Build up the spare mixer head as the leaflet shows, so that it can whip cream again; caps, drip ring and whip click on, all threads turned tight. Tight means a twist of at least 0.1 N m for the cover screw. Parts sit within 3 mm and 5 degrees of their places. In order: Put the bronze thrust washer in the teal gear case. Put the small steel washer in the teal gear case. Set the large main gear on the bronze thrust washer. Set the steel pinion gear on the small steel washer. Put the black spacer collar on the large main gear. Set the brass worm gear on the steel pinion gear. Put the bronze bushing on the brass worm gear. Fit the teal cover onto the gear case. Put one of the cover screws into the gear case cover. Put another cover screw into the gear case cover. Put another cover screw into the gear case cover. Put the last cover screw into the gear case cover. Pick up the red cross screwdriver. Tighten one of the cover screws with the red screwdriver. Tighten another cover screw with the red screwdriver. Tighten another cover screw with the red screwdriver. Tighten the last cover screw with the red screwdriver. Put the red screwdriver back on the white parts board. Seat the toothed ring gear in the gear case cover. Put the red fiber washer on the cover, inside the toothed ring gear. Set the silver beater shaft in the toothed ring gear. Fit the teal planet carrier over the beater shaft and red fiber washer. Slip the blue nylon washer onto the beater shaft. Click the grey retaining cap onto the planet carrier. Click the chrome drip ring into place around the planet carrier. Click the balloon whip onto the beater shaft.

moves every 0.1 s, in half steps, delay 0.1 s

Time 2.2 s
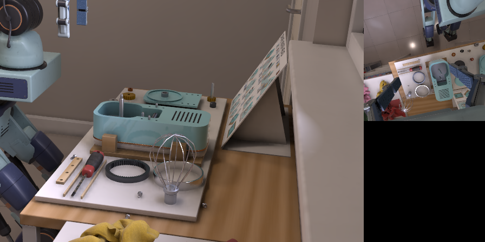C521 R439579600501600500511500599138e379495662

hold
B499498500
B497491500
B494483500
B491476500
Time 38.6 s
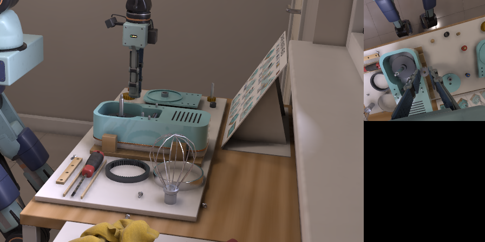C521 R476623631500600501514499599026e420487644

R528506416
R521508438
R513506458
R505502478
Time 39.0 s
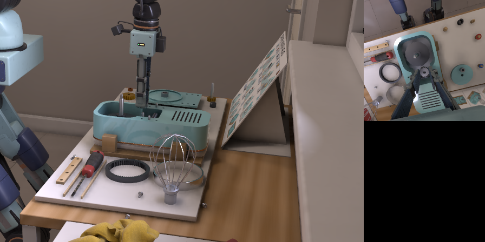C521 R482623615500600501514499599026e425491637

R503500493
hold
hold
R500502500
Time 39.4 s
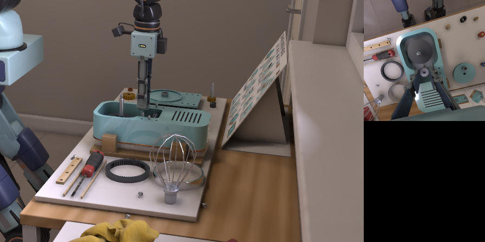C521 R482624613500600500514500599026e426491635

R498506500
R498510500
R500510500498500500500
R500510500
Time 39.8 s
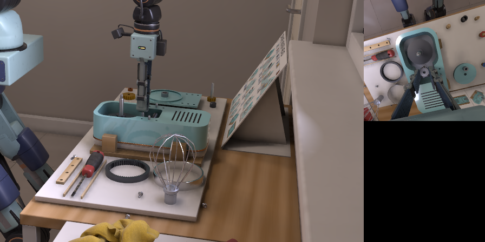C521 R482625613500600500514500599026e427492635

R500510502
R500510500
R500510500
R500510500
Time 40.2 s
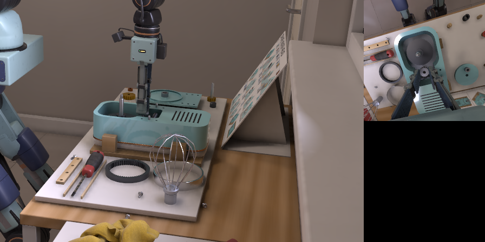C521 R482627613500600499514501599026e429493635

R500510500
R500510500
R500510500
R500510500
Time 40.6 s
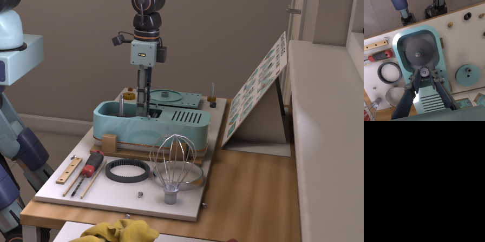C521 R482630613500600499514501599026e430494635

R500510500
R500510500
R500510500
R500510500
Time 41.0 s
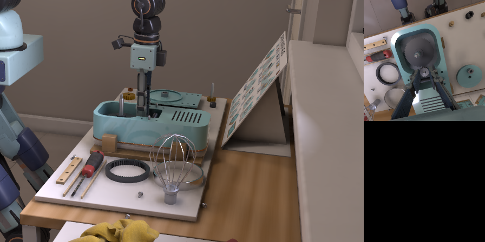C521 R482632613500600499514501599026e431495634

R500510500
R500510500
R500510500
hold
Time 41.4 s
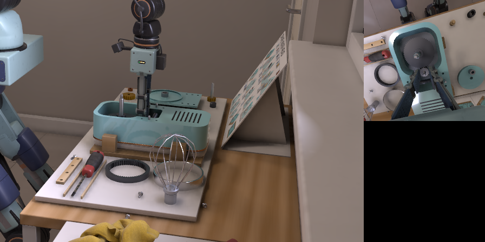C521 R482634613500600499514501599026e433496634

hold
hold
R500500500500500500510
R500500500500500500506
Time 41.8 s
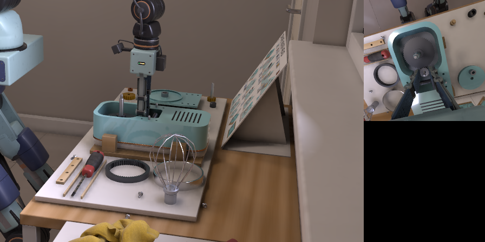C521 R482635613500600499514501599026e433496634

hold
hold
R500490500
R500470500
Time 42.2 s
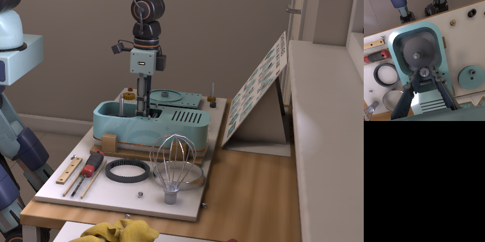C521 R482635613500600499514501599032e433496634

R498448509
R489432523
R482424539500500500506
R477424552
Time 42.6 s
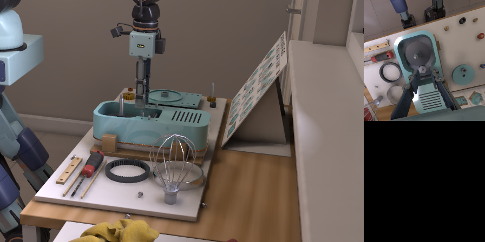C521 R480622617500600499514501599032e426491637

R471450564
R466496575
R463534580
R465550580
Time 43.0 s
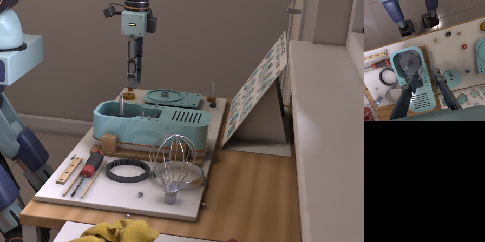C521 R473616632501600499514501599038e414484643

R464552578
R464552578
R464554576
R464554578
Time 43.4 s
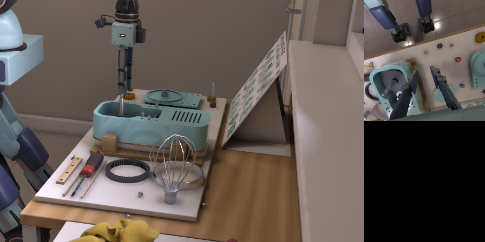C521 R465628649500600499514501599038e416485649

R464552576
R467548571
R471542562
R480532546
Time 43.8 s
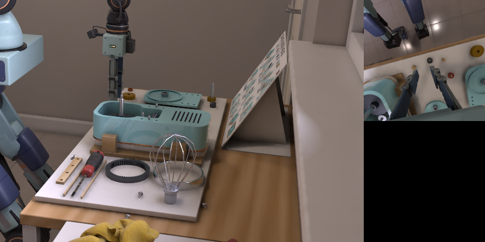C521 R458639665500600499514501599038e422489658

R486520528
hold
hold
hold
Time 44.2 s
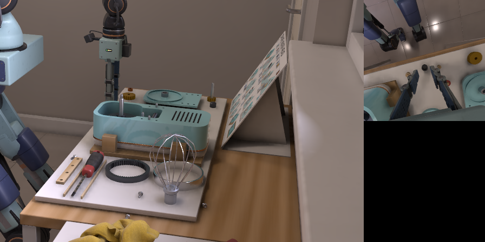C521 R455642670500600500514500599038e425491663

hold
R500516502
R500530502
R500534502
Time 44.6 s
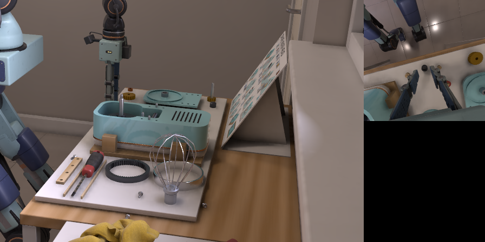C521 R455645670500600500514500599038e426492663

R500530500
R500524500
R500520500
R500512500
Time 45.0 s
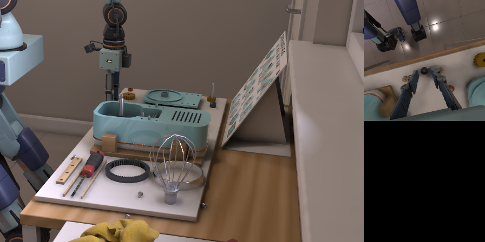C521 R456651670500600500514500599038e433497664

hold
hold
R500498500500500500478
hold
R500500500
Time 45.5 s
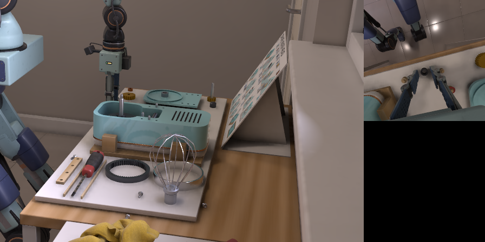C521 R456652670500600500514500599034e434498664

hold
hold
hold
R500500500500500500495
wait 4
R501482496
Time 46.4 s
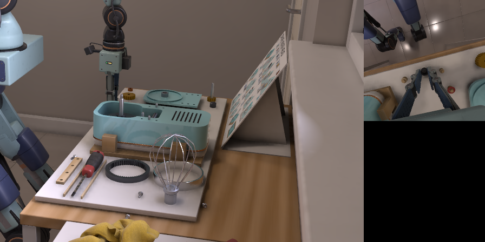C521 R456652670500600500514500599020e434498664

R503462487
R507452466
R512450444
R515444431
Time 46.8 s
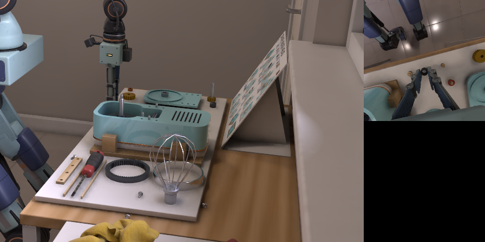C521 R457644665500600500514500599020e428493661

R516440425
R518438424500500500500
R518440424
R516440425
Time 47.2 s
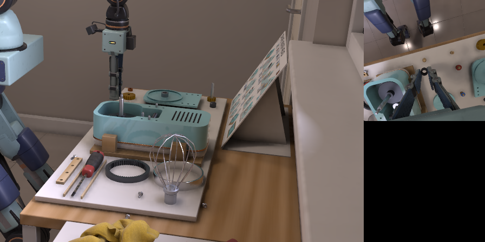C521 R460630649501600501514499599020e418486649

R518440424
R518442424
R517446422
R517460420
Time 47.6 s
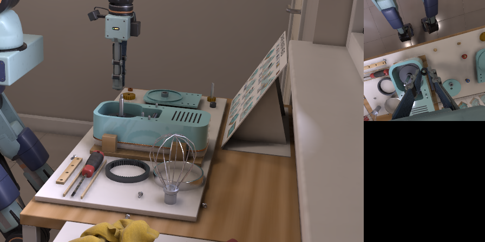C521 R464617632500600500514500599020e408482643

R516480425500500500500
R515496439
R509504459
R504504481
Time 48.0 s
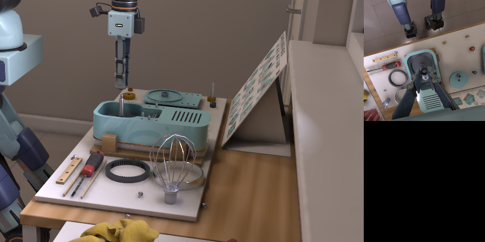C521 R467613617500600501514499599020e409483639

hold
hold
hold
hold
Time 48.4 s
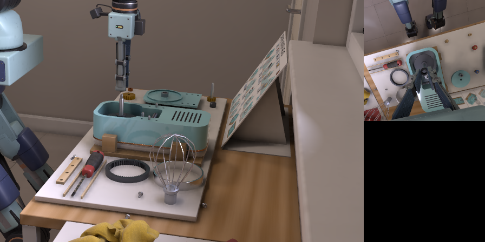C521 R468613616500600500514500599020e410483638

R500506500
R500510500498500500500
R500512500
R500510500
R500510500
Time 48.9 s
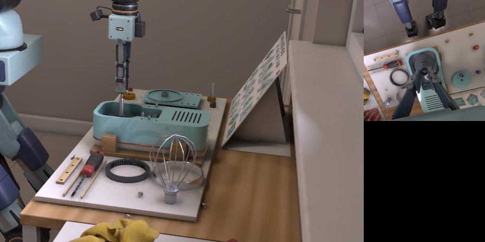C521 R468615616500600499514501599020e411483638

R500510500
R500510500
R500508500
R500510500
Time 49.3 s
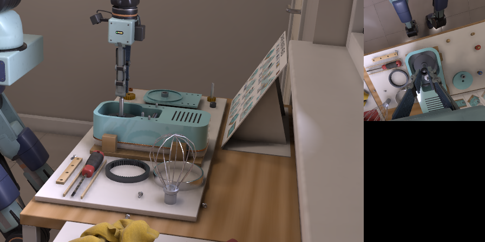C521 R468617616500600499514501599020e413484638

R500510500
R500510500
R500508500
R500510500
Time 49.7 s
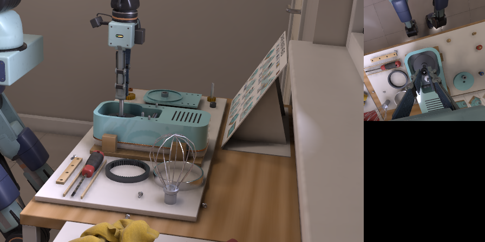C521 R468619616500600499514501599020e414485637

hold
hold
hold
R500520500e517508504
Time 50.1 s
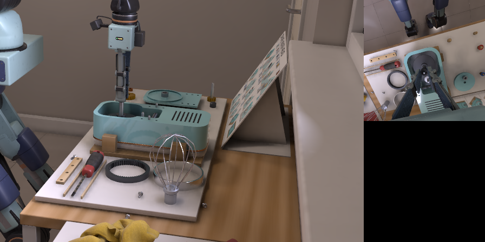C521 R468621615500600499514501599020e415485637

R500540500
R500544500
R500536500500500500510
R500520500
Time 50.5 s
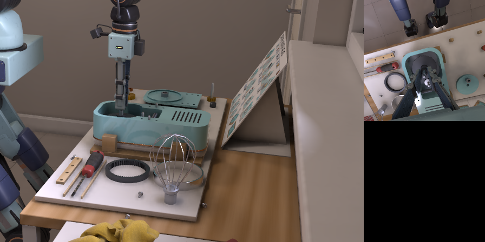C521 R468627616500600500514500599020e421488637

R500506500
hold
R500496500
R502476500
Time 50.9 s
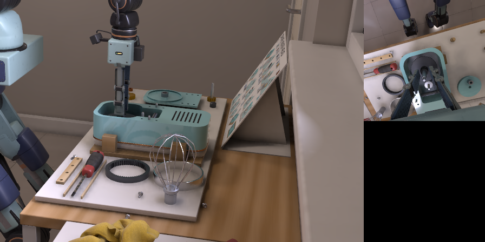C521 R468630616500600500514500599031e422489636

R500452502
R500432510500496498500
R501428522500490500500
R499448558500474500500
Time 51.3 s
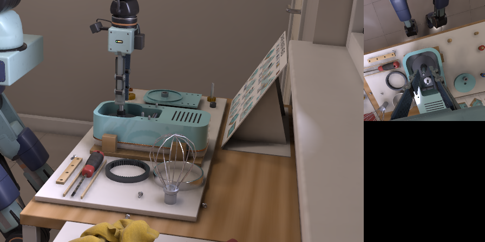C521 R468621617501600500513500599031e415485638

R498474591500458500527
R497504605500452502500
R498526607500452502500
R499536603502452500500
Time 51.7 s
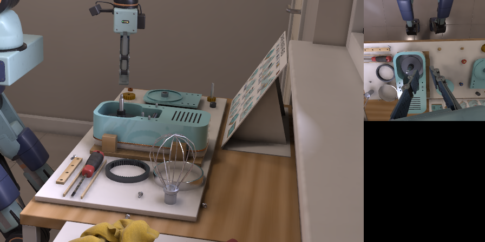C521 R467614633501600499486501599041e407482644

R497534603502452500500
R497534605502452502500
R497534605502452502500
R497536603502452500500
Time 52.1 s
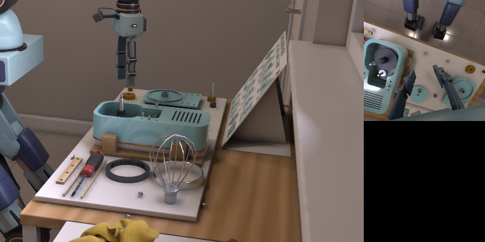C521 R466622656500600499451501587058e413484649

R497536605502452500500
R497534603502454500500
R497534603502454500500
R497536603502452500500
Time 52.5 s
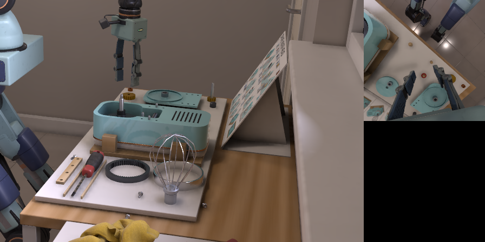C521 R466629679500600499423501564058e421488657

R499536603502452500500
R497534597502454500500
R498530593502458500500
R499524570502468500500
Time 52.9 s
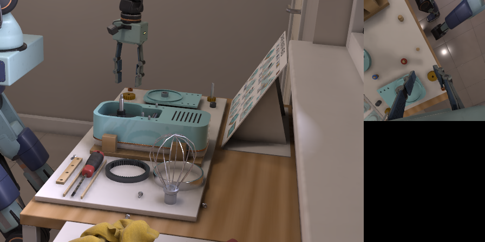C521 R465637702500600499405500532058e429496668

R498516548502478500500
R499508523502490500500
R500502508502496500500
hold
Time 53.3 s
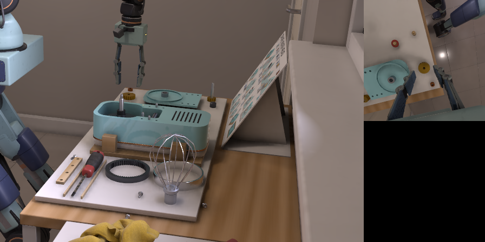C521 R464641713500600500401500515058e433500674

hold
hold
hold
R502514500
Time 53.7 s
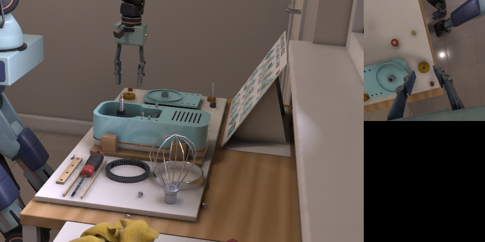C521 R464641713500600500401500514058e433500674

R502528500
R502534500
R502528500
R500524500
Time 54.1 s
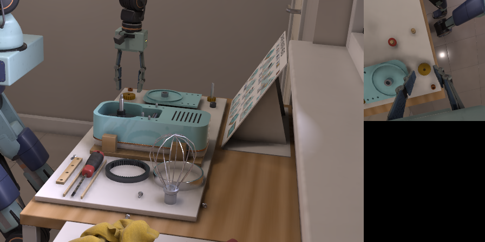C521 R465647713500600500401500514058e435503676

R500520500
R500512498
hold
hold
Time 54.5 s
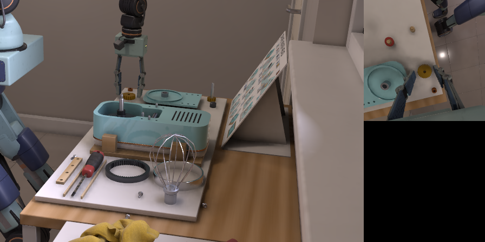C521 R465650713500600500401500514058e437506678

R500500500500500500478
hold
hold
hold
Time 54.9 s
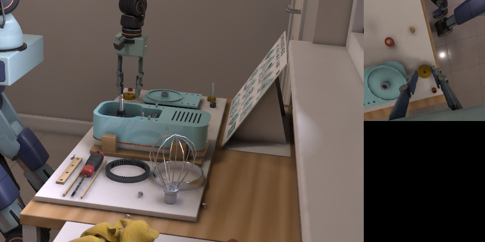C521 R465650713500600500401500514041e437506678

hold
hold
R500500500500500500494
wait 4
R501480496
R503460485
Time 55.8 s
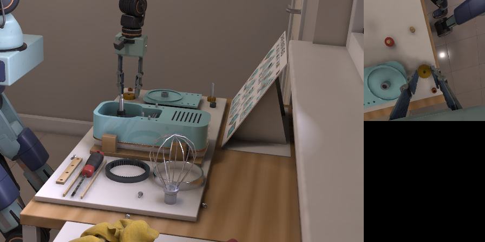C521 R465650713500600500401500514041e438506678

R505452460
R512456434
R514462417
R516466408
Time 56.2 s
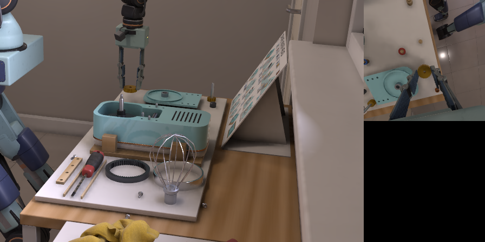C521 R467640702500600501401500514041e433499669

R517470402
R515472402500500500500
R515470402
R517470404
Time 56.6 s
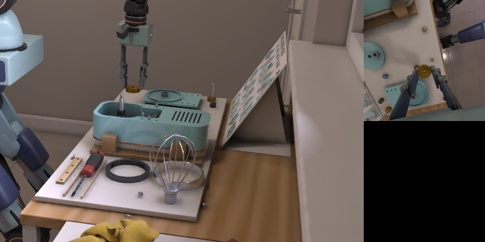C521 R470634681500600501401500514041e429493654

R517472404
R517472402
R515472402
R517470402
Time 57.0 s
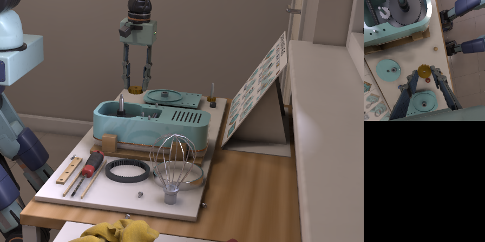C521 R474627659500600500401500514041e424489643

R517472402
R517476402500500500500
R517482402
R516490400
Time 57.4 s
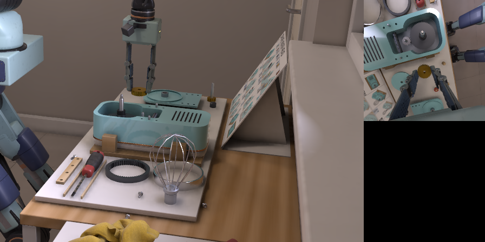C521 R478622638500600501401500514041e419488634

R515498404
R515504411
R509510430e511512477
R506510454
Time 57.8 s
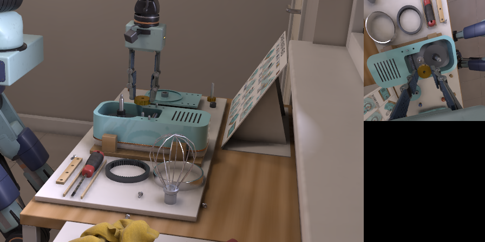C521 R481622617499600501401499514041e420490625

R504506481
R503500495
hold
hold
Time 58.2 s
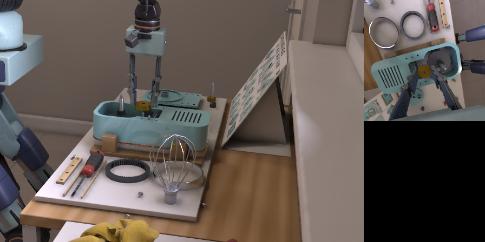C521 R482623613500600500401500514041e422492623

R500500500
R500504500
R500508498
R500510498498500500500
R500510498
